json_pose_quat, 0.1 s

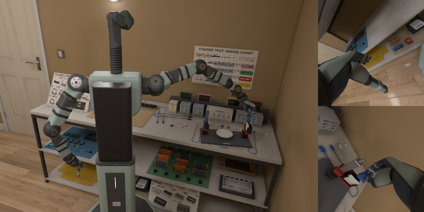R 170 -844 986, -12 -6 -99, -15 -99 8, 7, tips 12 30 104, 19 49 105, 5 49 105, -8 36 47. L 167 302 528, 1 -2 -100, -100 0 -1, 81, tips 13 10 103, 18 -89 104, 3 -90 105, -11 -90 102. Base. Camera -1144 -175 1620, 91 -5 -40, -4 -100 3
{"right": {"position": [0.170, -0.844, 0.986], "rotation": [0.037, 0.995, -0.076, -0.059], "gripper": 0.007, "thumb": [0.012, 0.030, 0.104], "index": [0.019, 0.049, 0.105], "middle": [0.005, 0.049, 0.105], "ring": [-0.008, 0.036, 0.047]}, "left": {"position": [0.167, 0.302, 0.528], "rotation": [0.001, 0.706, -0.708, 0.009], "gripper": 0.081, "thumb": [0.013, 0.010, 0.103], "index": [0.018, -0.089, 0.104], "middle": [0.003, -0.090, 0.105], "ring": [-0.011, -0.090, 0.102]}, "base": [0.000, 0.000, 0.000]}

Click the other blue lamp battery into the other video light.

{"right": {"position": [0.166, -0.857, 0.970], "rotation": [0.038, 0.994, -0.080, -0.061], "gripper": 0.000, "thumb": [0.014, 0.048, 0.097], "index": [0.017, 0.038, 0.101], "middle": [0.004, 0.040, 0.101]}, "left": {"position": [0.167, 0.303, 0.528], "rotation": [0.002, 0.706, -0.708, 0.010]}, "base": [0.000, 0.000, -0.001]}
